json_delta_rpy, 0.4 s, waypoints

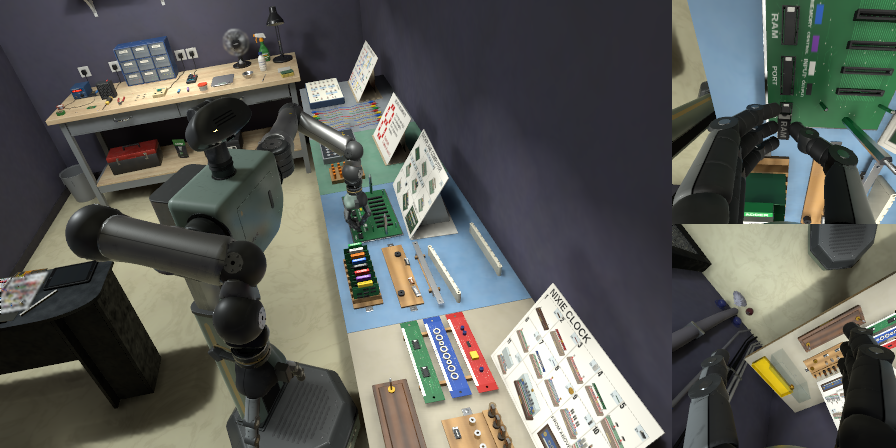R 428 -523 452, 0 0 -100, 0 100 0, 126, tips 0 -75 145, 23 74 147, 0 74 147, -23 74 147. L 223 488 80, -1 -1 -100, 90 43 -1, 11, tips 0 15 145, 23 -13 146, 0 -14 147, -23 -12 146. Base. Camera 789 -895 1188, -35 73 -59, 93 34 -13

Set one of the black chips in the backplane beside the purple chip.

{"right": {"position": {"x": 0.5, "y": 0.0, "z": -0.4}}, "left": {"position": {"x": -54.9, "y": 103.4, "z": -17.7}, "rotation": {"roll": 0.0, "pitch": 0.1, "yaw": 1.2}, "grip": 0.06, "thumb": {"thumb_x": 0.0, "thumb_y": -0.9, "thumb_z": 0.0}, "index": {"index_x": 0.0, "index_y": -0.1, "index_z": -0.1}, "middle": {"middle_x": 0.0, "middle_y": 2.7, "middle_z": -1.1}, "ring": {"ring_x": 0.0, "ring_y": -0.1, "ring_z": -0.8}}, "base": {"forward": -0.1, "left": -0.1, "turn_left": 0.0}}
